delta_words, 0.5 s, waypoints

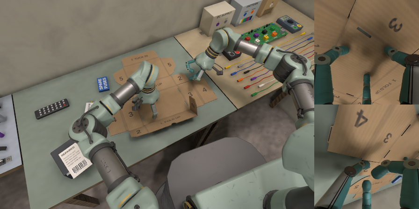R 180 730 607, -44 88 -18, -83 -47 -31, 10, tips 0 0 147, 17 9 108, -16 10 108. L -32 746 442, 1 100 0, -100 1 7, 89, tips 0 51 146, 45 -26 146, -47 -26 146. Base. Camera 763, 1 85 52, 100 -1 0

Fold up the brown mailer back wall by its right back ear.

R left 8 down 16 away 52 tipaway 0 close 1i500500500m500500500 L left 3 down 10 near 2 cw 1 tipleft 1 open 2t500503501i504504501m502500501 B500500500
